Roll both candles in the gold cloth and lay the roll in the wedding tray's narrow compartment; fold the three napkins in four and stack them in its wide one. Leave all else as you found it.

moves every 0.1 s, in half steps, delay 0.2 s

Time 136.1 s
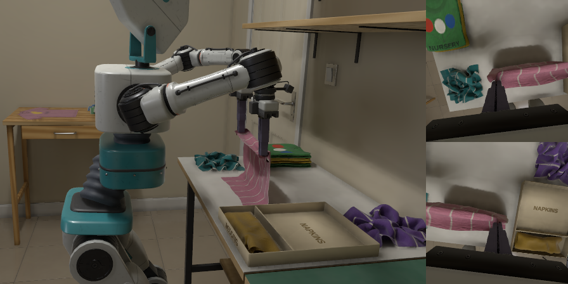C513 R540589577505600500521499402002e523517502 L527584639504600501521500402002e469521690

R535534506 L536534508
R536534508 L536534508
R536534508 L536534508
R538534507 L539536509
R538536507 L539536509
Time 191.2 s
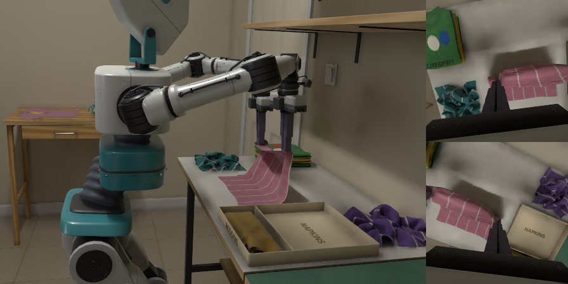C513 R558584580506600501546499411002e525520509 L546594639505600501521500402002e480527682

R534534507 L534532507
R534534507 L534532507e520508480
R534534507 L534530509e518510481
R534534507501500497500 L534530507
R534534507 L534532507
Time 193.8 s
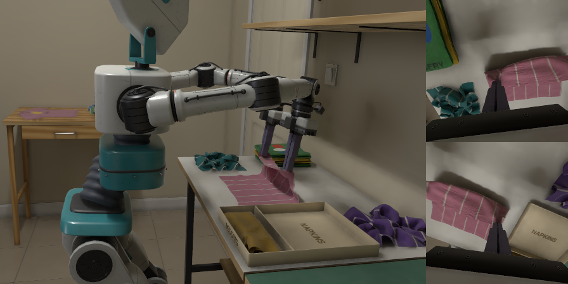C513 R559600580483598496545504411002e528532521 L547605640482598496522500402002e490536673

R465512494495500518500 L468502496496500517500e505508496
R465518495497500512500 L470510496497500512500e496510506
R469524494e501502482 L472516495499500507500e490506513
R471526493502500504500 L469520494500500504500
R471526493500500504500 L471518493499500503500
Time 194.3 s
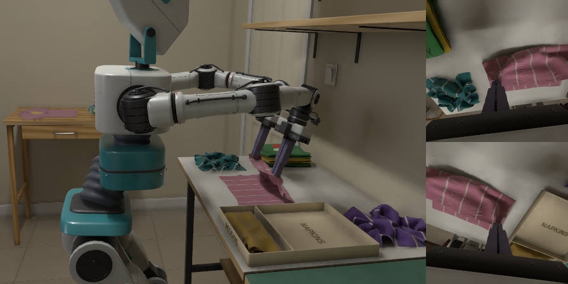C513 R550605578469595493544508411002e529537521 L539607639469595493522500402002e491537672

R469528494 L472520495499500503500
R472526495499500503500 L472518497499500503500
R482514495 L483510496499500503500
R495504498
L500500500
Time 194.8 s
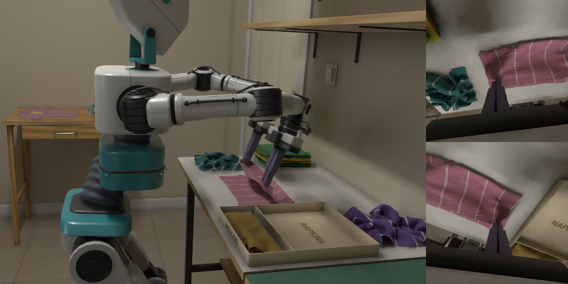C513 R542612577467594492544508411002e529538516 L531612637467594493522500402002e488539677

hold
hold
hold
hold
hold
hold
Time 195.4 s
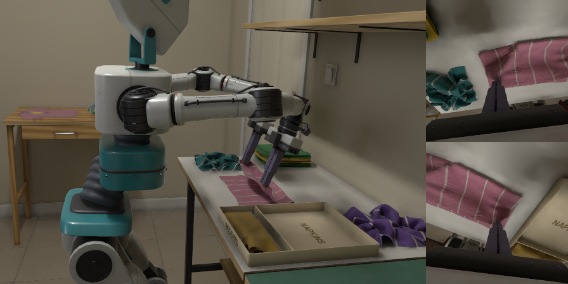C513 R542612577466594493544509411002e529539516 L531612637466594493521500402002e488540677

hold
R486500497501500497500 L489502496501500497500
R472500495 L478502494500500496500
R468500492502500495500 L472502495500500496500
R468500492 L473502494500500496500
R468500492501500497500 L473502494500500496500
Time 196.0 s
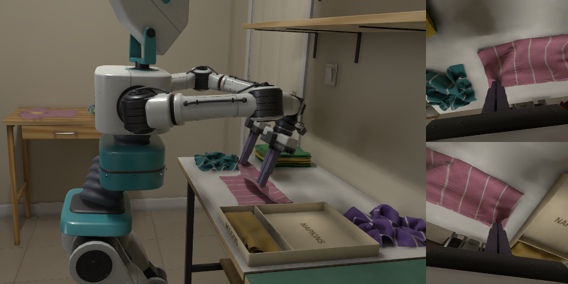C513 R538612576468595493544508411002e529538513 L528612637468595493521500402002e486539679

R469502494500500496500 L473502494500500496500
R473506494501500493500 L478508494502500495500e485492515
R478510494502500495500 L481514495502500495500
R481512495502500495500 L483516496501500493500
R481514495501500493500 L483516496501500493500
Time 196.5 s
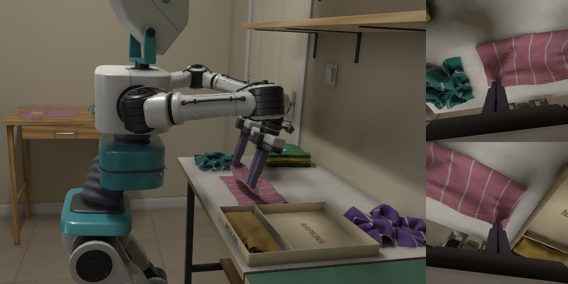C513 R530613574474596494545507411002e529536507 L521614635473596494521500402002e481538685

R479512496501500493500 L483514496501500493500
R481512495501500493500 L483514496501500493500
R486514497503500492500 L487516499501500493500
R490516498502500490500 L490516498502500490500
R490518498502500490500 L493516499502498490500
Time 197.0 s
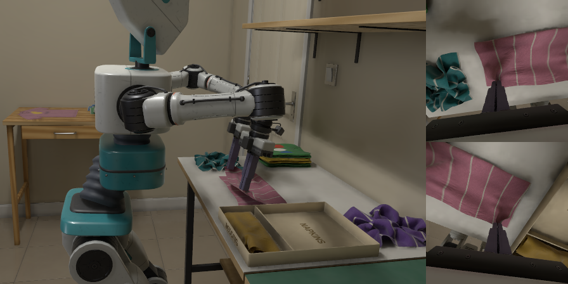C513 R524617573481598496546505411002e528536502 L516618634481598496521500402002e477539689

R491518500502500490500 L493516499502500488500
R493516499502500490500 L493516499502500488500
R493516499502500490500 L493514499502500490500
R495514498502500490500e498492501 L495512498503500492500
R497512499501502493500 L497510499501500493500
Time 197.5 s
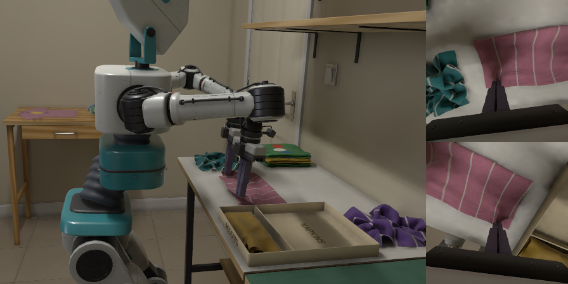C513 R522622572491600498546503411002e528536501 L514623634491600498521500402002e474540692

R498510501501500493500 L500508500501500493500
R498512501501500493500 L500508500501500493500
R500512500503500492500 L500508500501500493500
R500512500503500492500 L500508500501500493500e493492505
L500506500502500495500e498492501
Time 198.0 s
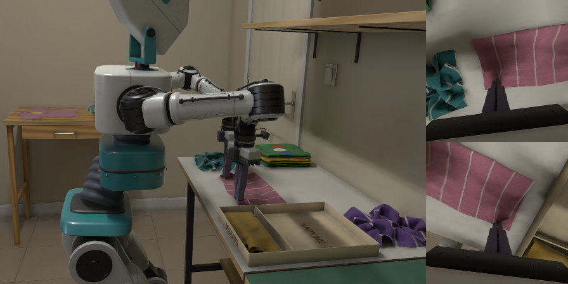C513 R522625572497600499546501411002e528535501 L514625633497600499521500402002e473541693

hold
hold
hold
R500502500498512501500 L500502500
R502504499497524499500
R502506499499528498500 L500504500
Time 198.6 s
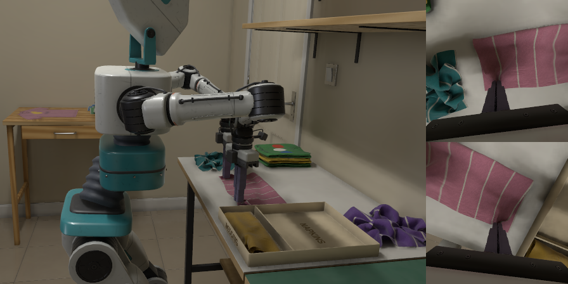C513 R522626572500600501546501411002e528535501 L514626634500600500521500402002e472540693

R500506500500526500500 L500504500
R499504498500526500500 L502504499
R502504499500526500500 L502504499
R502502499500516500500
hold
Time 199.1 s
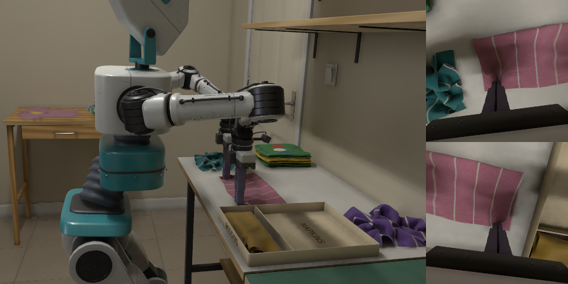C513 R522627572500600499521499402002e528536501 L514627633500600500521500402002e472540693

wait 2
R500502500
hold
R500502500 L500502500
R500502500
hold
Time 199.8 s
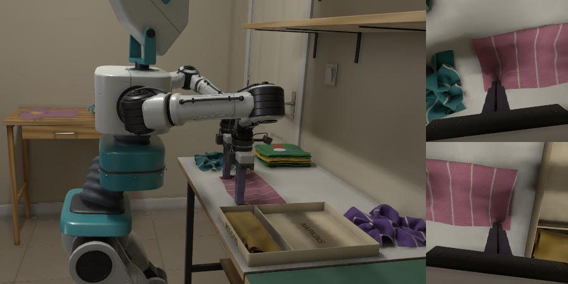C513 R522627572500600499517499401002e528536501 L514627633500600500521500402002e472540693

R500502500500502500510 L500502500500500500510
R499498498500502500506 L499500503500500500505
R500498496500500500509 L500500504500500500508
R501498493 L500500504
R501500493500500500515 L500502504
R500502496 L498502505500500500504
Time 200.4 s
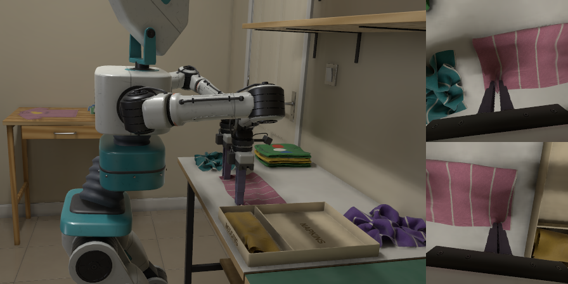C513 R522628571500600499516499401006e528536500 L514627634500600500521500402011e472541693

R500502496500500500507 L498502505500500500509
R501502493 L498502505
R501502493500500500505 L500504504500500500504
R500502496 L500504504
R500502496500500500506 L498502505500500500505
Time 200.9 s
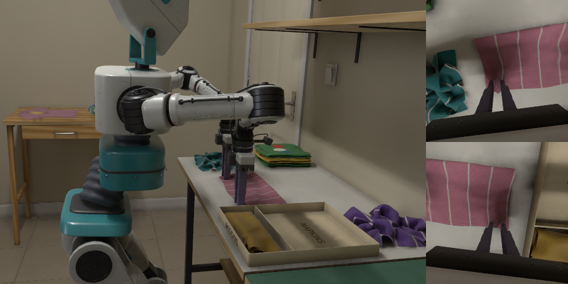C513 R522628570500600500516500401022e528536499 L514628635500600500521500402019e471541694

R501504493 L498504505
R501504493 L500504504
R500502496 L500502504
hold
hold
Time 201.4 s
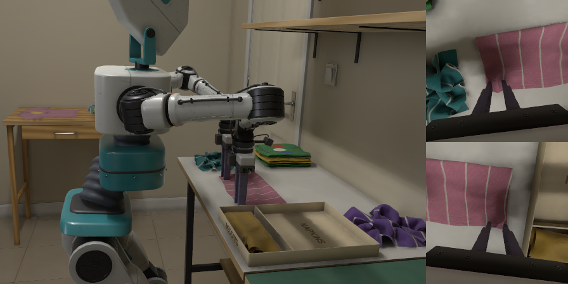C513 R522628569500600500516500401033e527537497 L514628636500600500521500402028e470541695

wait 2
R499494498 L498496501
R499486498 L498488501
R500482500 L500484500
R501480502 L502482499499500498503
R509472505501498497500 L502476499500500496500
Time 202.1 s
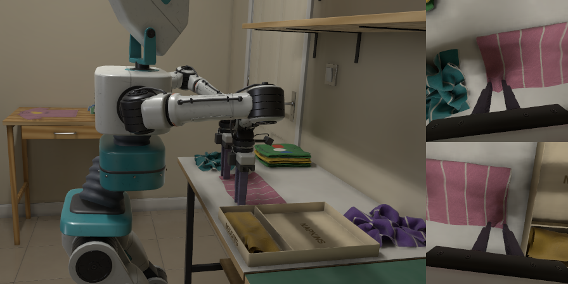C513 R522627568500600500516500401033e527536497 L513627637500600500521500402028e470541695

R517464508501496493503 L501470497502500490506
R518458512500496491500 L498466496503500488500
R518458512500498491505 L498466496503500486503
R520458511502498490500 L500466496503500486500
R520458511502496490500 L501468497503500488503
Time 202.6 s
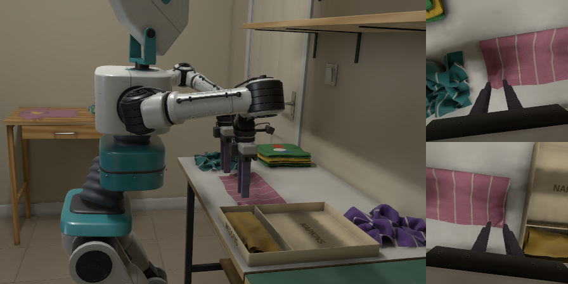C513 R525618570505600500518500402036e526531497 L513620636507600501521500402034e467538696

R520458511500496491500 L500468496503500488500e492478501
R517462510501496493500 L498470496503500488500
R511476506 L499480498
R503494503501500497503
R501500502 L501500502500500500500
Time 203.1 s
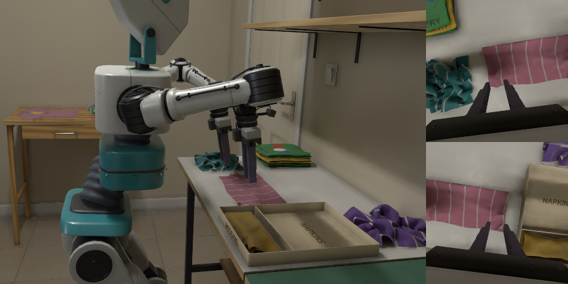C513 R531606573513599502521500402038e525525497 L513610635520598504521500402040e464533697

R500500500500500500500 L500502500
hold
R500502500500500500503
hold
R500500500
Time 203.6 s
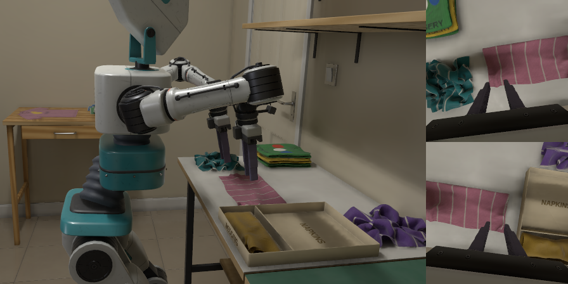C513 R531606573514599503521500402041e525525498 L513610635520598504521500402040e464533697

hold
hold
R493508509500500496500 L527502493498500505500
R486514517502500490500 L555506485498500512500
R483518521502500490500e502492525 L568508481497500514500
R485518520502500490500 L566508480497500512500
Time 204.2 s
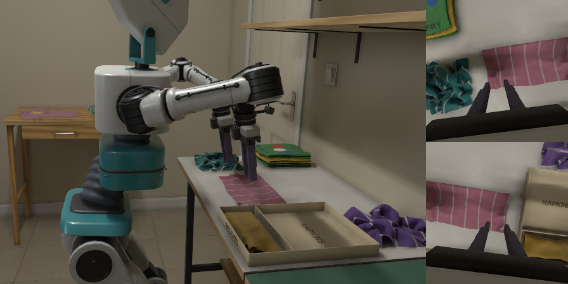C513 R530607574516599503521499402041e525525498 L517610634517598504521500402040e466533696

R483516521503500488500 L564506481497500512500
R485516520503500488500 L566506482497500512500
R485516520504500489500 L566508482497500512500
R484516522502500490500 L561508480498500510500e547506447
R486518532 L545510472498500505500
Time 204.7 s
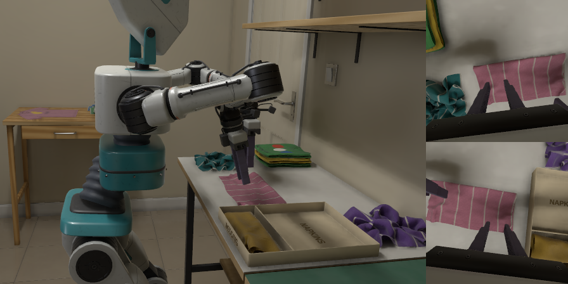C513 R525612580527596506521500402041e526524508 L537613628502600501521500402040e484536681

R488518542 L529514466
R490518548 L518518462
R492516547 L517518460
R490516548502500499500 L517518460
R490516548 L517518460
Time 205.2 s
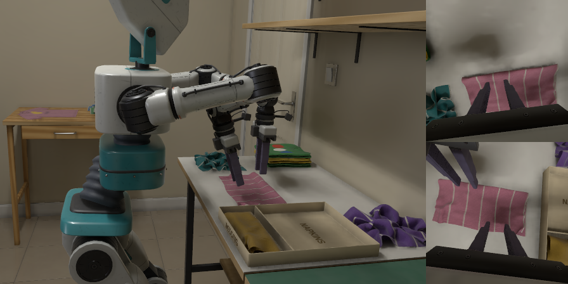C513 R522616590530595506521499402041e527526519 L545616620499600500521500402040e491538672

R490516548 L517516460
R490518543 L516516462
R497516528 L509518476
R501516508 L503518492
R503516501 L500518500e503504497
